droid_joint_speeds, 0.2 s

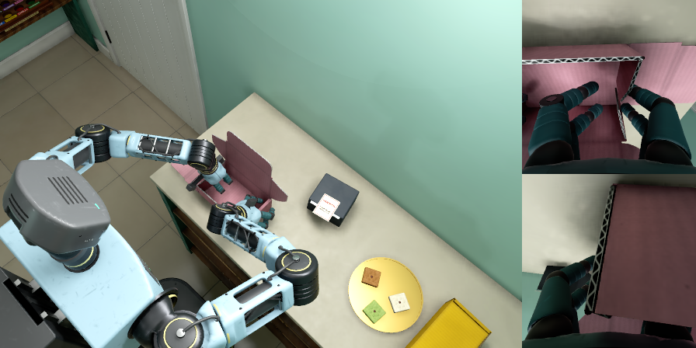R joints 78 21 -118 105 26 -77 16, 492 -66 39, 66 -10 -74, 1 99 -13, 35, tips 18 -19 130, 19 32 130, -19 28 130, -19 -21 131. L joints 45 32 -65 102 43 -90 -33, 470 112 45, 18 2 -98, 4 100 3, 29, tips 18 24 131, 19 -21 129, -19 -16 129, -19 26 132. Torso joints 732. Base. Camera 104 -404 1270, 34 31 -89, 68 -74 1

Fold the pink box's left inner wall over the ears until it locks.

[0.04, 0.06, 0.26, -0.13, 0.79, 0.18, -0.45, 0.61, 0.000, 0.000, 0.000, 0.000, -0.027, 0.004, 0.000, -0.022, 0.002, 0.000, 0.021, 0.007, 0.00, 0.00, 0.00, 0.00, 0.00, 0.00, 0.00, 0.61, -0.004, -0.014, 0.000, 0.000, 0.020, 0.002, 0.000, 0.000, 0.000, 0.000, -0.019, 0.002, 0.000, 0.000, 0.000, 0.00]
